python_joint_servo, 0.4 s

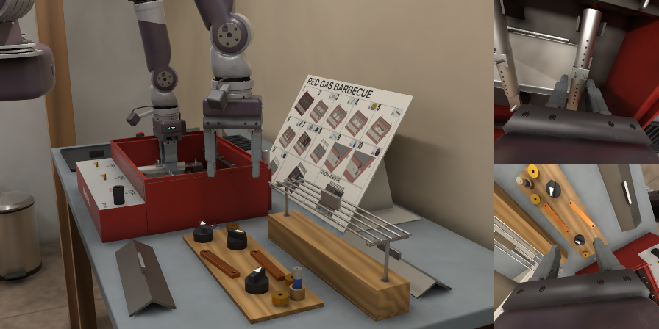R joints 29 33 38 85 -1 25 -92, 401 -380 174, -1 0 -100, -90 44 1, 64. L joints -12 52 38 81 2 9 10, 416 112 52, 0 0 -100, 0 100 0, 34. Torso joints 853. Base. Camera 67 -1245 439, 37 89 -27, 92 -39 -2
right.servo_j([0.508, 0.571, 0.655, 1.487, -0.009, 0.435, -1.611])
right.gripper.move(0.064)
left.servo_j([-0.209, 0.912, 0.662, 1.411, 0.032, 0.150, 0.181])
left.gripper.move(0.034)
torso.move(0.853)
base.move(0.000, 0.000, 0.000)

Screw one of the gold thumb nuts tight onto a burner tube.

right.servo_j([0.315, 0.658, 0.700, 1.456, 0.005, 0.328, -1.724])
left.servo_j([-0.204, 0.779, 0.654, 1.505, 0.036, 0.208, 0.181])
left.gripper.move(0.064)
